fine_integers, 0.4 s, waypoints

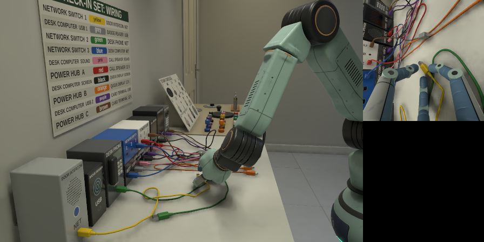R 448 80 25, 43 -68 -59, -32 50 -81, 25, tips 0 -21 147, 18 10 147, -17 10 147. Base. Camera 354 903 381, 18 -96 -22, -98 -19 -1
44845,8035,2518,-7333,24971,-12695,2489,0,-2057,14682,1781,1038,14676,-1735,1026,14695,0,0,0

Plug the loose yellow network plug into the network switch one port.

45213,7481,1780,-7393,24931,-12676,1279,0,-1457,14682,1281,738,14676,-1235,726,14695,-6,-1,0
